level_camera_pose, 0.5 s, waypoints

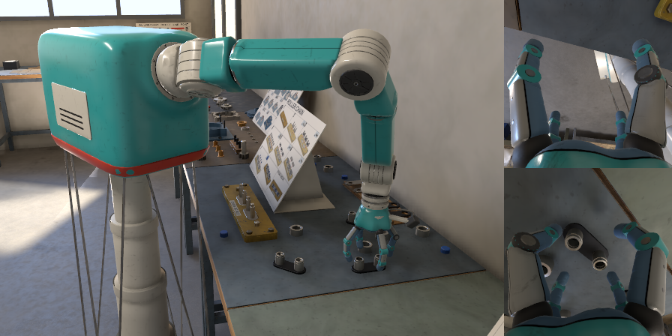R 272 559 952, -1 100 -1, -97 -1 -22, 86, tips 0 -50 123, 49 0 123, 0 50 123, -49 0 123. L -235 455 1506, -1 100 -1, 95 1 -30, 126, tips 0 73 123, 73 0 123, 0 -73 123, -73 0 123. Base. Camera 597, 0 34 94, 100 1 0
R568640488499600499403499478086t500500500i500500500m500500500r500500500 L441614626499600499595501470126t500500500i500500500m500500500r500500500 B500500500

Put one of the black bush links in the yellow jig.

R568643488499600499403499478069t500512500i488500500m500488500r512500500
